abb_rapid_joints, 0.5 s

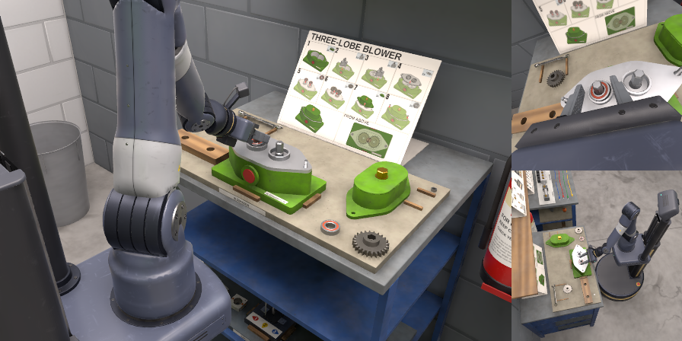R joints -34 20 123 -121 29 -39, 473 167 140, 83 6 -56, 8 -100 1, 51. Torso joints 526. Base. Camera -256 -579 685, 59 61 -53, 72 -70 0
MoveAbsJ [-33.9,20.3,123.1,-120.6,28.6,-39.0], vmax, fine, tool0;
g_MoveTo 50.5;
Set_torso [526.0];
Set_base [0.0,0.0,0.0];

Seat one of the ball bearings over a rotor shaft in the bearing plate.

MoveAbsJ [-33.8,20.4,123.0,-120.7,28.6,-39.0], vmax, fine, tool0;
g_MoveTo 29.5;
Set_base [0.0,-0.1,0.0];
